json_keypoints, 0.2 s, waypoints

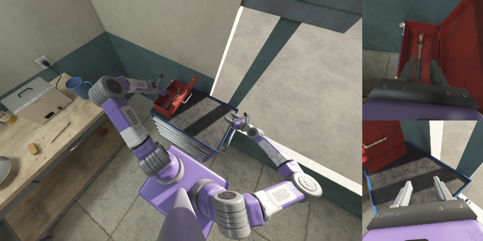R 570 -41 163, 46 74 -50, 85 -53 -1, 55. L 483 459 214, 63 -4 -77, -8 -100 -1, 40. Camera 22 33 954, 37 24 -90, 54 -84 0
{"right": {"points": [514.9, -129.3, 222.4, 537.5, -20.7, 163.0, 601.6, -60.6, 162.5]}, "left": {"points": [406.9, 463.8, 307.1, 480.4, 428.8, 214.0, 484.9, 488.2, 214.3]}}

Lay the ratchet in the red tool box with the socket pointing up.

{"right": {"points": [515.1, -128.8, 222.4, 537.8, -20.3, 162.8, 601.8, -60.2, 162.3]}, "left": {"points": [398.5, 464.4, 316.0, 469.6, 429.0, 221.2, 474.6, 488.4, 221.5]}}
